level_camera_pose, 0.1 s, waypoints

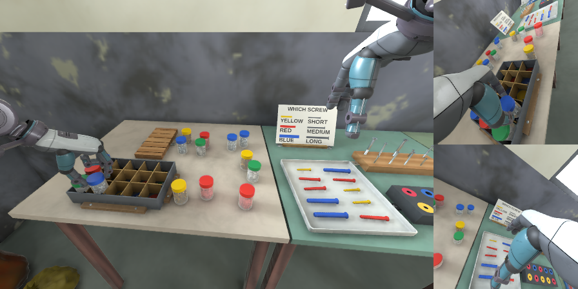R 268 146 340, 0 100 0, 32 0 95, 119, tips 21 -14 152, 30 130 154, 6 130 155. L -364 365 379, 0 100 -1, -77 -1 -64, 23, tips 21 -26 153, 23 -85 154, 9 -55 79. Camera 452, 0 55 84, 100 0 0
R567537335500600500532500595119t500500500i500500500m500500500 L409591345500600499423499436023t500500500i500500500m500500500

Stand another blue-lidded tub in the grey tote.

L409594344500600499424499435008t502480496i503519495
